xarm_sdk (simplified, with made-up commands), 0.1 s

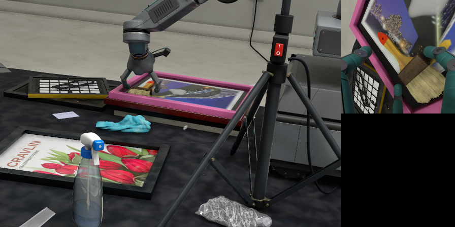R 712 -147 111, 5 -64 -77, -6 76 -64, 98, tips 0 -58 147, 49 28 147, -49 28 147. Camera 208 1653 626, 21 -93 -32, -97 -24 8
arm.set_servo_cartesian([711.9, -146.5, 111.0, -140.1, -0.1, -175.2])
arm.set_gripper_position(587)
arm.move_thumb(0.0, -57.6, 146.8)
arm.move_index(49.3, 28.1, 146.6)
arm.move_middle(-49.3, 28.1, 146.6)

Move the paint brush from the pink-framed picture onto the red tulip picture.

arm.set_servo_cartesian([712.5, -146.4, 103.7, -140.0, 0.0, -175.2])
arm.set_gripper_position(590)
arm.move_thumb(0.0, -57.8, 146.8)
arm.move_index(48.9, 28.5, 146.6)
arm.move_middle(-48.9, 28.5, 146.6)
